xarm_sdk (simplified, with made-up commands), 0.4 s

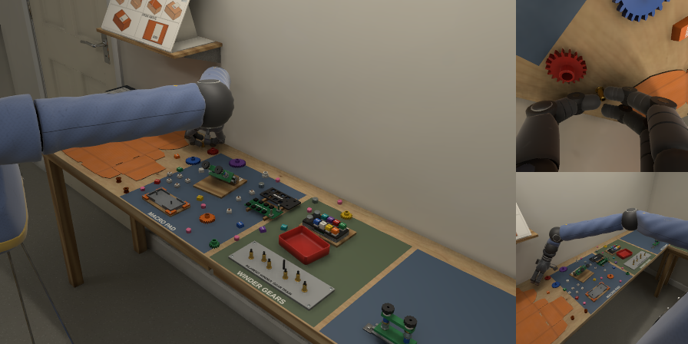R 799 413 813, -2 53 -85, -89 38 25, 2, tips 0 -13 158, 15 12 160, -15 10 159. Base. Camera 224 -1320 1699, 37 79 -49, 91 -42 1
arm.set_servo_cartesian([799.4, 412.6, 812.7, 163.3, 27.5, -120.8])
arm.set_gripper_position(10)
arm.move_thumb(0.0, -13.4, 158.0)
arm.move_index(15.2, 11.9, 160.3)
arm.move_middle(-15.2, 10.0, 159.3)
base.move(0.0, 0.0, 0.0)

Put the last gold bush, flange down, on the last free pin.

arm.set_servo_cartesian([799.3, 412.7, 823.4, 163.4, 27.5, -120.7])
arm.set_gripper_position(1)
arm.move_thumb(0.0, -12.0, 157.3)
arm.move_index(15.2, 9.4, 159.5)
arm.move_middle(-15.2, 9.7, 159.2)
